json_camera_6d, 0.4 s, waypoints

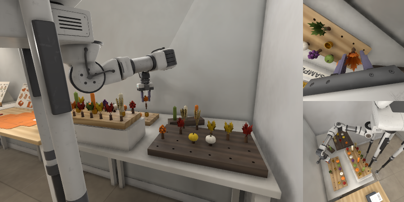R -40 -7 1097, 4 97 22, 93 -12 36, 39. Base. Camera 382, -5 -97 -23
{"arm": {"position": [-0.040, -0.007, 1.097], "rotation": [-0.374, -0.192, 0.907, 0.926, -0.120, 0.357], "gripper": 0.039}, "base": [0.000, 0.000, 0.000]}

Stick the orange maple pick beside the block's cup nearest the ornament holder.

{"arm": {"position": [-0.041, 0.013, 1.108], "rotation": [-0.375, -0.198, 0.906, 0.926, -0.124, 0.356], "gripper": 0.033}, "base": [0.000, 0.000, 0.000]}
